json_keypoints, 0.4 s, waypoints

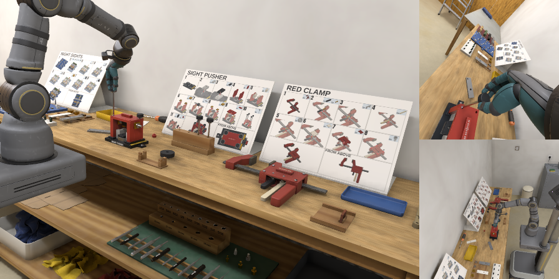R 447 101 205, 3 0 -100, 34 94 1, 17, tips 12 22 105, 21 51 106, 5 52 105. Base. Camera -444 -924 422, 80 53 -28, 57 -82 7
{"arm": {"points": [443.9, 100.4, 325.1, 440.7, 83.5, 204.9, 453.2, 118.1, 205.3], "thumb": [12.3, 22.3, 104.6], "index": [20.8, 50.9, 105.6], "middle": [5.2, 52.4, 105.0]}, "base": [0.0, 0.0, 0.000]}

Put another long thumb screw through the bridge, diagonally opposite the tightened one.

{"arm": {"points": [444.0, 100.9, 316.0, 443.3, 91.1, 195.9, 450.8, 111.8, 196.2], "thumb": [14.3, 37.5, 100.5], "index": [19.1, 43.1, 103.0], "middle": [5.5, 46.2, 102.2]}, "base": [0.1, -0.1, 0.000]}
